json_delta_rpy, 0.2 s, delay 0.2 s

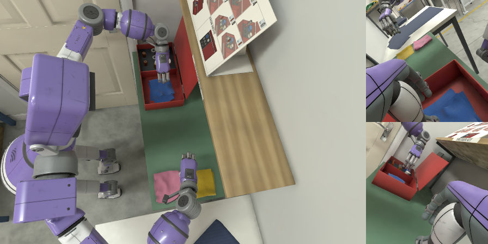R 494 -94 172, 9 37 -93, 22 90 38, 29, tips 15 25 124, 21 69 125, 4 69 125, -13 69 122. L 444 366 133, 0 -6 -100, -2 100 -6, 34, tips 15 -22 124, 21 -71 125, 4 -71 125, -12 -71 121. Base. Camera 364 -247 1113, 15 34 -93, 98 -15 11

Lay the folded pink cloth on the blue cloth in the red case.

{"right": {"position": {"x": 3.6, "y": -7.4, "z": -5.6}, "rotation": {"roll": -1.6, "pitch": 0.1, "yaw": 1.0}, "grip": 0.52, "thumb": {"thumb_x": 0.0, "thumb_y": -4.0, "thumb_z": 0.0}, "index": {"index_x": 0.0, "index_y": 4.0, "index_z": 0.0}, "middle": {"middle_x": 0.0, "middle_y": 4.0, "middle_z": 0.0}, "ring": {"ring_x": 0.0, "ring_y": 4.0, "ring_z": 0.0}}, "left": {"position": {"x": -0.3, "y": -25.4, "z": 0.3}, "grip": 0.55, "thumb": {"thumb_x": 0.0, "thumb_y": 3.0, "thumb_z": 0.0}, "index": {"index_x": 0.0, "index_y": -3.0, "index_z": 0.0}, "middle": {"middle_x": 0.0, "middle_y": -3.0, "middle_z": 0.0}, "ring": {"ring_x": 0.0, "ring_y": -3.0, "ring_z": 0.0}}}
